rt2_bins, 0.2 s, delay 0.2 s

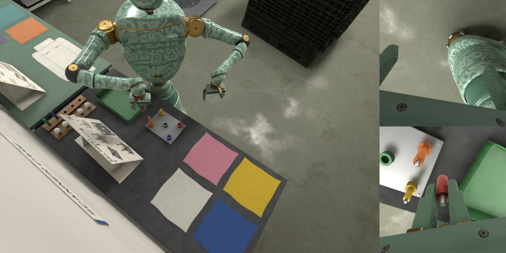R 398 -114 186, -2 -2 -100, -15 -99 2, 14. L 322 340 100, 0 0 -100, 0 -100 0, 110. Base. Camera 1107 8 1227, -46 11 -88, 16 99 4

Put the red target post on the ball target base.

0 139 163 129 128 127 136 255 128 128 128 128 128 128 0 128 128 128
